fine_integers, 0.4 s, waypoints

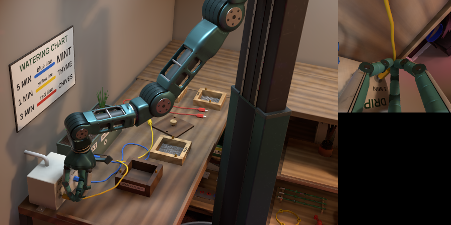R 580 80 58, 23 35 -91, 48 77 42, 0, tips 0 -12 154, 6 3 152, -6 3 153. Base. Camera 838 1218 1042, -38 -78 -50, -91 41 6
58004,8025,5845,8186,28328,6215,22,0,-1223,15374,570,329,15243,-556,321,15347,0,0,0

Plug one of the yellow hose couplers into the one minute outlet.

58217,7684,5593,8202,28329,6201,51,0,203,14650,-803,-434,14377,932,-551,14308,9,0,-2
